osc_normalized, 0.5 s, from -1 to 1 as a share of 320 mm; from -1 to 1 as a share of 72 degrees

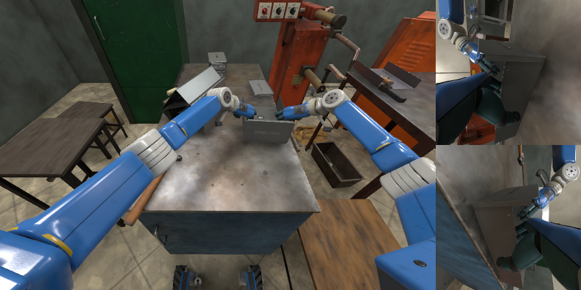R 757 -311 753, 64 -5 -77, 8 100 0, 30, tips 15 24 124, 21 69 125, 4 70 125. L 773 -120 754, 64 -5 -76, 8 100 0, 29, tips 15 -25 124, 21 -69 125, 4 -69 125. Base. Head 0 46. Camera 135 -2 1223, 70 0 -72, 0 -100 0

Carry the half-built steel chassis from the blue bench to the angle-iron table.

[0.000, 0.000, 0.000, 0.000, 0.000, 0.000, 0.69, 0.000, 0.027, 0.002, 0.000, -0.030, 0.003, 0.000, -0.031, 0.002, 0.000, 0.000, 0.000, 0.000, 0.000, 0.000, 0.68, 0.000, -0.027, 0.001, 0.000, 0.025, 0.000, 0.000, 0.027, 0.000, 0.000, 0.000, 0.000, 0.000, 0.000]
